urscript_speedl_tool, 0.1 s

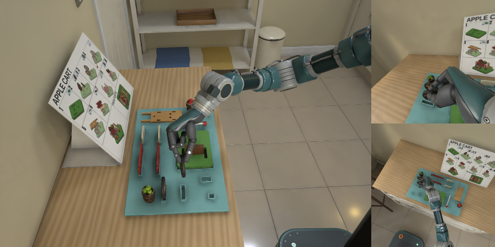R -25 623 550, 2 72 -69, -100 0 -2, 0, tips 15 36 124, 17 54 126, 7 44 66, -10 41 58, -22 41 53. Base. Camera 750, -2 67 74, 100 2 0

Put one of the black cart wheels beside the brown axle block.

speedl(in_tool([-0.088, -0.004, -0.201, -0.04, 0.00, 0.04]), a=5)
rq_move(255)
set_thumb([0.000, 0.000, 0.000])
set_index([0.000, 0.000, 0.000])
set_middle([0.000, 0.005, -0.011])
set_ring([0.000, 0.000, 0.000])
set_little([0.000, 0.000, 0.000])
set_base([0.000, 0.000, 0.00])
